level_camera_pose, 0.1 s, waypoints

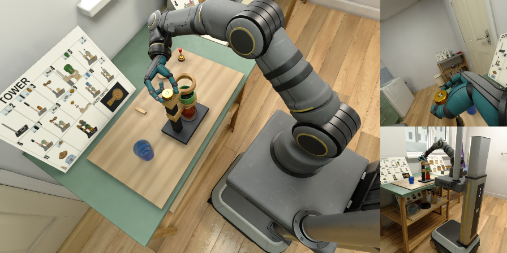R -96 471 326, 55 34 -76, -81 0 -59, 22, tips 13 16 104, 13 63 105, 5 37 63. Base. Camera 1486, -7 90 43, 100 8 0
R476618331555534424419500441022t500500500i500500500m500500500 B500500500

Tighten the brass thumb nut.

R476618331554534423418500442015t500504500i500496500
